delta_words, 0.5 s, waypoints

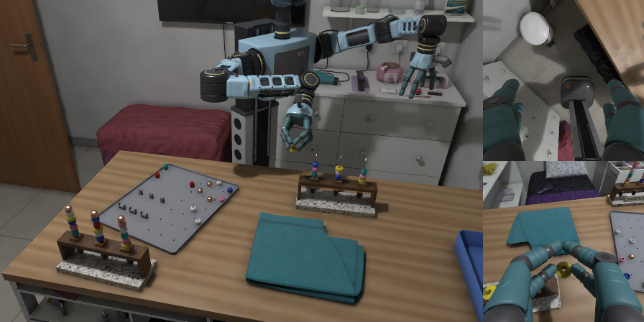R 157 586 1070, -26 56 -78, -94 3 33, 0, tips 19 -8 131, 19 6 130, -19 18 131, -19 -17 131. L 623 518 1342, 0 100 0, -78 0 -62, 112, tips 19 66 131, 19 -66 131, -19 -66 131, -19 66 131. Base. Camera 1657, 0 52 86, 100 0 0

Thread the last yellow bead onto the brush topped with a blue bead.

R right 73 up 5 near 7 tipnear 6 ccw 11 tipleft 3t500502499i500496499m500496499r500505499 L up 1 tipaway 0 B500500500
